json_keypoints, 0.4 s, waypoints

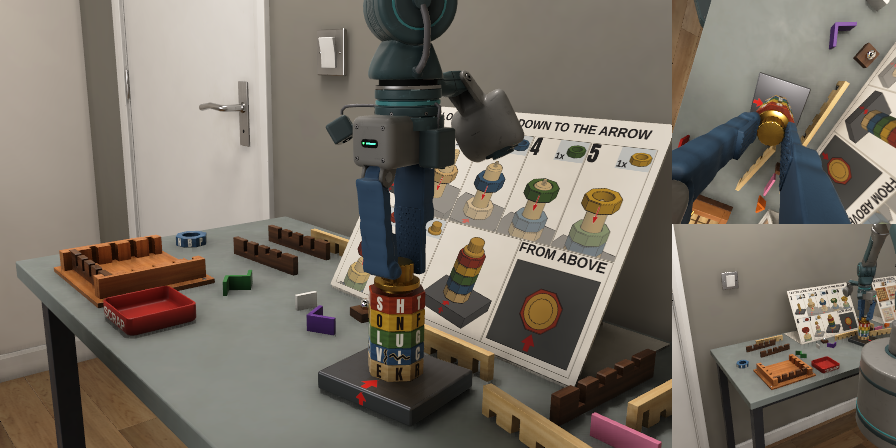R 616 -28 137, 1 -1 -100, 79 62 0, 31. Base. Camera 421 -676 340, 18 95 -24, 98 -19 0
{"arm": {"points": [615.1, -26.5, 256.5, 596.4, -43.9, 136.5, 636.4, -12.4, 136.5]}, "base": [0.0, 0.0, 0.000]}

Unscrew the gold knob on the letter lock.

{"arm": {"points": [605.7, -22.4, 256.3, 604.6, -32.8, 136.4, 606.0, -12.6, 136.3]}, "base": [0.1, 0.2, 0.000]}
